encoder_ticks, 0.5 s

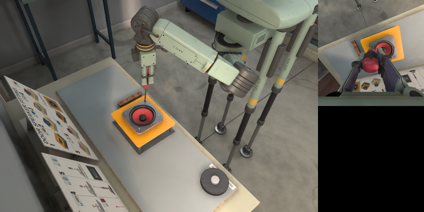R joints -50 114 60 96 57 112 140, 643 -46 243, -2 -6 -100, 35 94 -6, 28. Torso joints 604. Base. Camera 1057 568 921, -40 -52 -75, -79 61 0
1476,3347,2735,3140,2697,3319,3646,28,604,0,0,2048

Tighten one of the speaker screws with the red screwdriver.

1405,3412,2766,3155,2635,3220,2937,19,605,0,0,2048
